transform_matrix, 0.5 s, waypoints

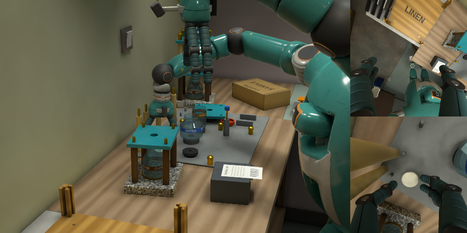R 486 -446 53, 6 1 -100, -99 -15 -6, 48, tips 0 -33 145, 12 32 146, -12 32 147. L 492 186 468, 0 0 -100, 0 -100 0, 126, tips 0 75 145, 12 -74 147, -12 -74 147. Base. Camera 671 1088 703, -14 -93 -34, -99 16 -1
right matrix: 0.151 -0.987 0.059 0.486 -0.989 -0.150 0.010 -0.446 -0.001 -0.060 -0.998 0.053; gripper: 0.048; thumb: 0.000 -0.033 0.145; index: 0.012 0.032 0.146; middle: -0.012 0.032 0.147
left matrix: 1.000 0.000 0.000 0.492 0.000 -1.000 0.002 0.186 0.000 -0.002 -1.000 0.468; gripper: 0.126; thumb: 0.000 0.075 0.145; index: 0.012 -0.074 0.147; middle: -0.012 -0.074 0.147
base: 0.000 0.000 0.000

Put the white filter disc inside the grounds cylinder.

right matrix: 0.150 -0.987 0.059 0.485 -0.989 -0.150 0.010 -0.442 -0.001 -0.060 -0.998 0.024; middle: -0.012 0.032 0.146
left matrix: 1.000 0.000 0.000 0.492 0.000 -1.000 0.002 0.187 0.000 -0.002 -1.000 0.468
